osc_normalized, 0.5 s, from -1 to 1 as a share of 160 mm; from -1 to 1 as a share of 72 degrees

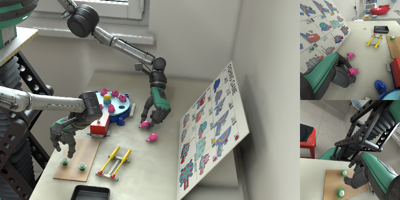R 252 -182 835, 1 1 -100, -89 46 0, 20, tips 15 23 124, 16 71 125, 6 43 74, -10 40 66, -21 39 60. L 469 74 798, -38 -32 -87, -65 76 0, 13, tips 16 -25 124, 15 -63 125, 6 -43 71, -10 -41 63, -21 -40 57. Base. Camera 597 -1025 1549, -9 86 -51, 99 14 5

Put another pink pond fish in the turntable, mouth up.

[0.000, 0.000, 0.000, 0.000, 0.000, 0.000, 0.59, 0.000, 0.000, 0.000, 0.000, 0.000, 0.000, 0.000, 0.000, 0.000, 0.000, 0.000, 0.000, 0.000, 0.000, 0.000, -0.070, 0.067, 0.132, 0.029, -0.021, 0.035, 1.00, -0.003, -0.002, -0.006, 0.000, 0.000, 0.000, 0.001, -0.002, -0.030, 0.001, 0.000, -0.018, -0.003, 0.000, -0.010, 0.000, 0.000, 0.000]
